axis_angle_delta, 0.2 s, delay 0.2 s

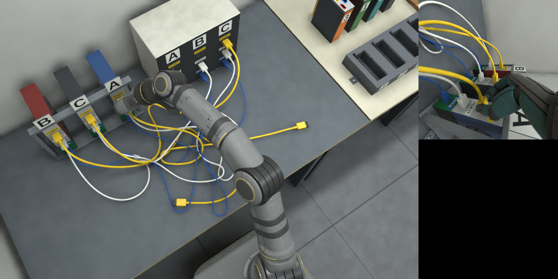R 654 103 150, 60 1 -80, 1 100 2, 7, tips 15 25 104, 14 51 105, 5 38 53. Base. Camera 92 179 1127, 32 -21 -92, -55 -84 0

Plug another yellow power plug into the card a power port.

position: 0.6 -0.3 0.3; rotation: 0.06 -0.34 -0.94 0.5; gripper: 0.0; thumb: 0.3 3.4 -1.7; index: 0.7 -3.3 -1.9; middle: 0.0 0.0 0.0
base: 0.0 0.0 0.0
